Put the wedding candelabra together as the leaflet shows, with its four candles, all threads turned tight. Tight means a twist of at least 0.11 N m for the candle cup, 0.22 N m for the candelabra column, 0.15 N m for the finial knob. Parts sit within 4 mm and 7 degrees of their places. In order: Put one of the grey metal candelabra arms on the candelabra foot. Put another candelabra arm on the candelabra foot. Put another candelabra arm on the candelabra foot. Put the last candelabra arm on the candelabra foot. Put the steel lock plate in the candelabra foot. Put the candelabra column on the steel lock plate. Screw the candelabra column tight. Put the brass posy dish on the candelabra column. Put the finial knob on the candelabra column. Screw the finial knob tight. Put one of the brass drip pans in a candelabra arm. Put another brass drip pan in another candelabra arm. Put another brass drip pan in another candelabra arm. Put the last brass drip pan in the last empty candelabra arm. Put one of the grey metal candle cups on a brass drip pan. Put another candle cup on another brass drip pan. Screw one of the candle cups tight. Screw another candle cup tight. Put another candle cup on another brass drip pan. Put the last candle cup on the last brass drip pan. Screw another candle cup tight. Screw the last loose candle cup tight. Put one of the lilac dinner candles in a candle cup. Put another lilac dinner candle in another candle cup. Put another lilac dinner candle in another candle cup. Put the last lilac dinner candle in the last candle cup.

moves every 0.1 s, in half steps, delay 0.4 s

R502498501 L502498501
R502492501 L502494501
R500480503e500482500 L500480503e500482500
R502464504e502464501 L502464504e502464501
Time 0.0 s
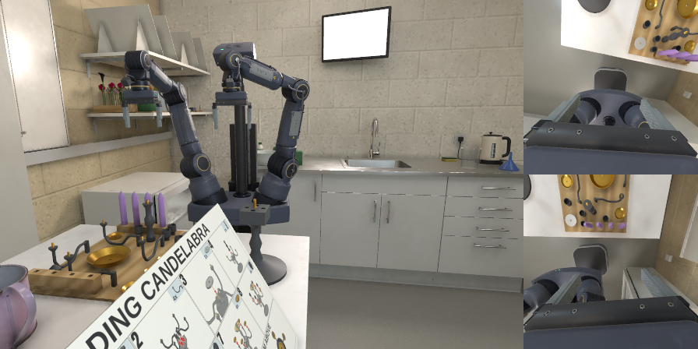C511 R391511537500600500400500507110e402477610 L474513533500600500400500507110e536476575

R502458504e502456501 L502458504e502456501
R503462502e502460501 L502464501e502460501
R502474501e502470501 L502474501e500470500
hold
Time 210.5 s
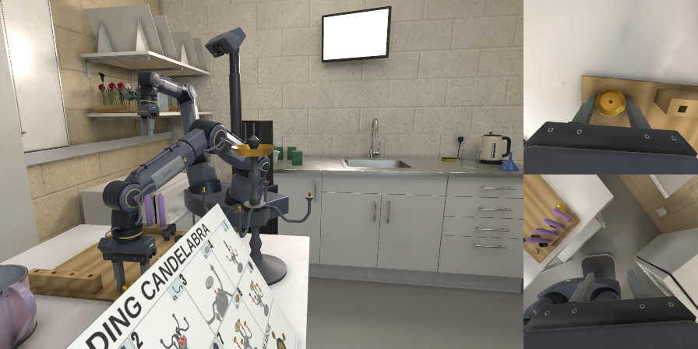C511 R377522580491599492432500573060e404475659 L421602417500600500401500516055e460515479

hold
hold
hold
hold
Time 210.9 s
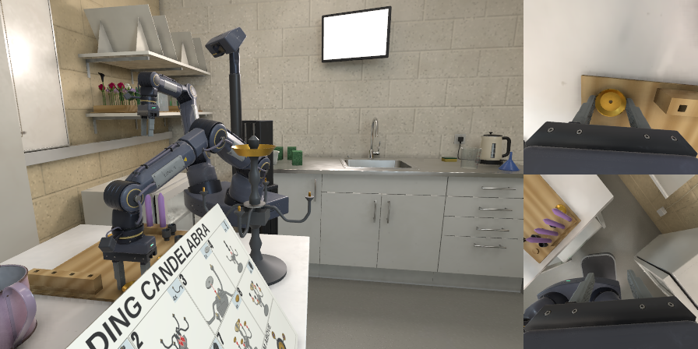C511 R377522580491599492432500573060e404475659 L421602418500600500401500516055e460514479

L502486501
L503472502500498500500
L512454501500490500500
L523438499500480500500
L537422496500466500500
L545412495500454500500
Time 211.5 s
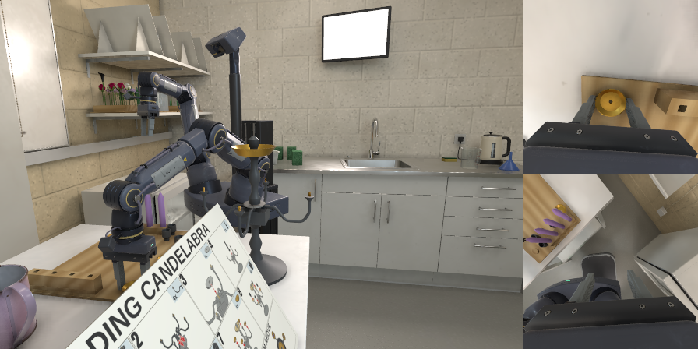C511 R377522580491599492432500573060e404475659 L421602417500600500401500516054e460514479

L551410497500448500500
L557410496500446500500
L562412495500446500500
L566418492500448500500
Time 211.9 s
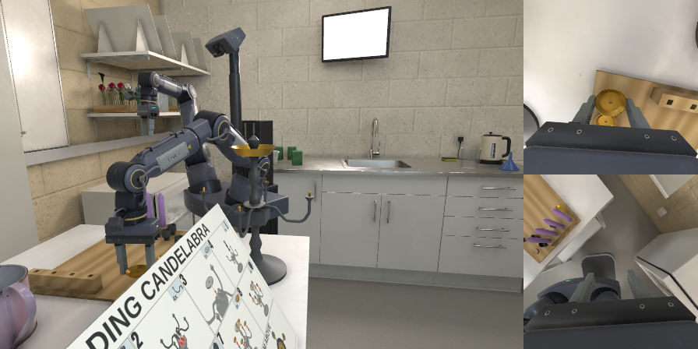C511 R377522580491599492432500573060e404475660 L426589417500600500400500501054e464507482

L572422492500446500500
L577426491500446500500
L582432491500446500500
L585438491501448498500
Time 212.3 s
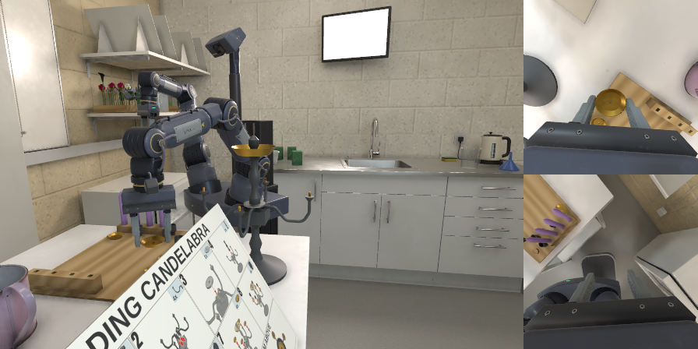C511 R377522580491599492432500573060e404475659 L438570415500600500408500462054e470498486

L590444490500448500500
L596450489500446500500
L599460491500446500500
L600468489500448500500
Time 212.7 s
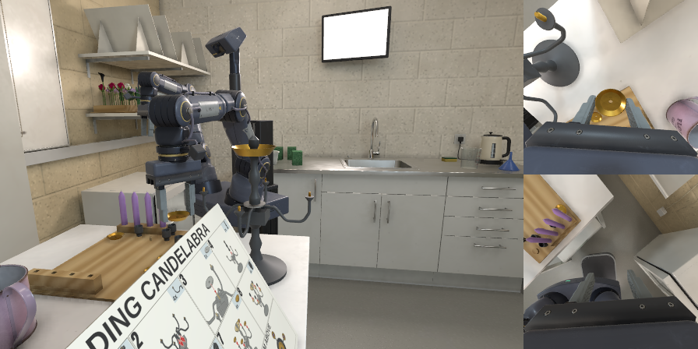C511 R377522580491599492432500573060e404475659 L454554413500600500430499428054e477493489

L596480489500452500500
L582490491500458500500
L559494495500470500500
L538496497500482500500
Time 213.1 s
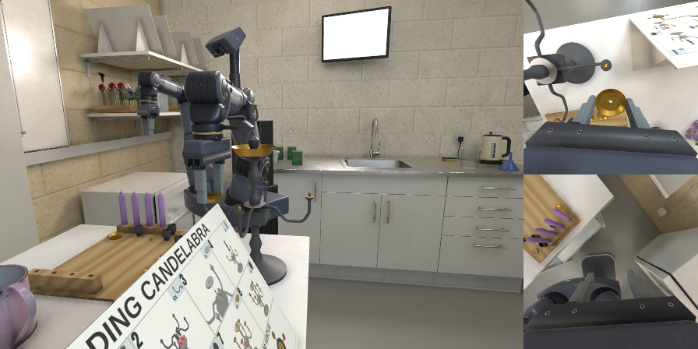C511 R377522580491599492432500573060e404475659 L474543411500600500464500407054e484492488

L517498500500492497500
hold
L498498503500500500500
L500498503
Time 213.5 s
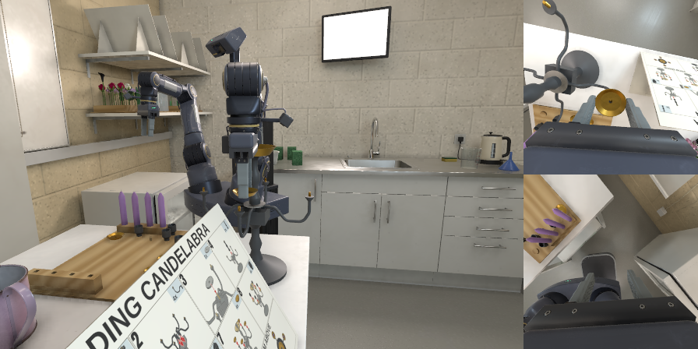C511 R378522580491599492432500573060e404475659 L492541408499600500495500400054e490494486

hold
hold
hold
hold
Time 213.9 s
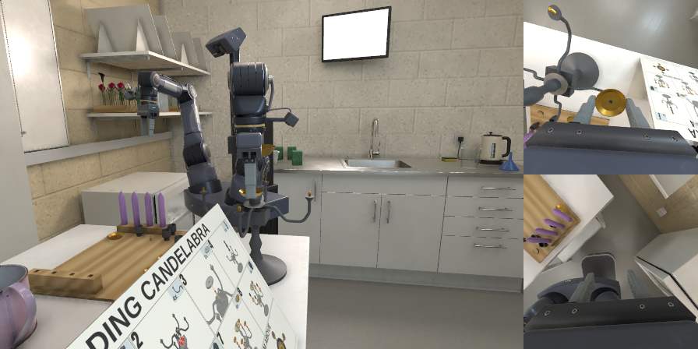C511 R377522580491599492432500573060e404475659 L494541408500600500499500400054e491495485

hold
hold
hold
L499496504
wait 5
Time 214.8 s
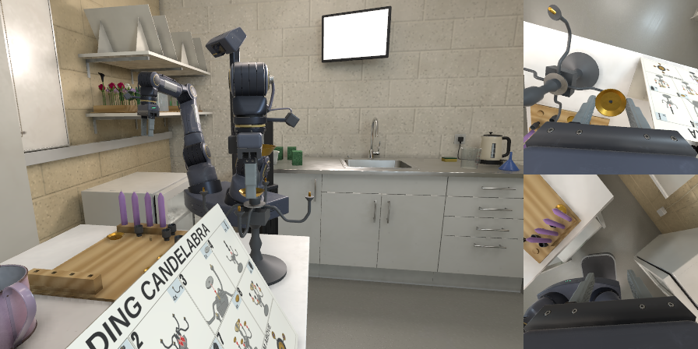C511 R378522580491599492432500573060e404475659 L494541408500600500499500400054e491495485

hold
L499498502
L496500502
L493502503
L491502503
L491502503
L491502503
L491502503
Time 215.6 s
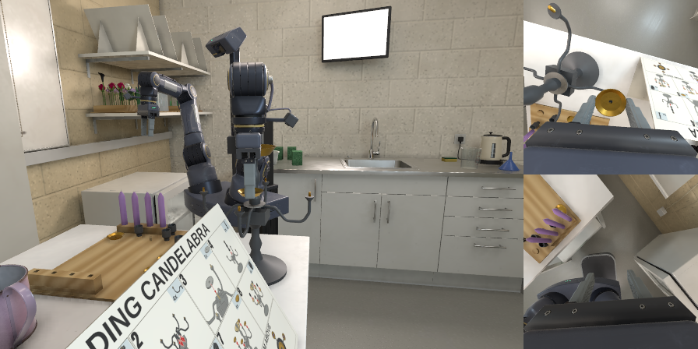C511 R378522580491599492432500573060e404475659 L493541408500600500499500400054e491495485

L491502503
L491502503
L491502503
L491502503
